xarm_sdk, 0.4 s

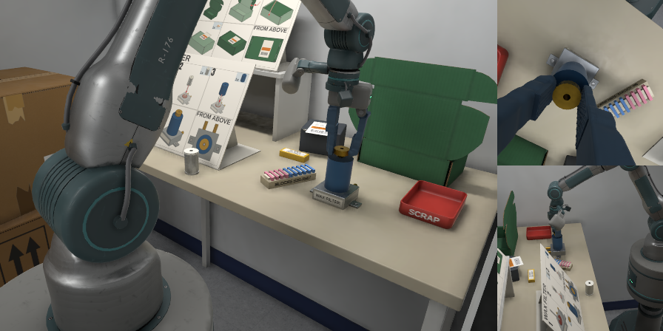R 561 -93 124, 0 0 -100, -22 98 0, 32. Camera -201 -416 432, 74 54 -41, 60 -80 3
arm.set_servo_cartesian([560.9, -93.4, 124.3, -179.8, 0.1, -167.3])
arm.set_gripper_position(305)

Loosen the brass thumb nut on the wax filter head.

arm.set_servo_cartesian([549.8, -103.4, 124.2, -180.4, -0.2, -110.6])
arm.set_gripper_position(262)
